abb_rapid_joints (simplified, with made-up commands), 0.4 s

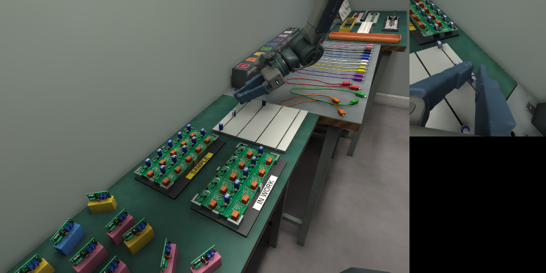R joints 24 72 88 97 53 23, 697 -82 54, 60 60 -53, 71 -70 1, 11. Torso joints 316. Base. Camera 285 518 424, 57 -57 -59, -75 -65 -9
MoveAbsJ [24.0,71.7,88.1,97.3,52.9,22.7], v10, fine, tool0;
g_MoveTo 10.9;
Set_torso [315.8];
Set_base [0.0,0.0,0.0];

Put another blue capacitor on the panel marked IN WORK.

MoveAbsJ [19.8,65.9,101.8,108.7,53.1,12.7], v200, fine, tool0;
g_MoveTo 0.1;
Set_base [0.0,0.2,0.0];
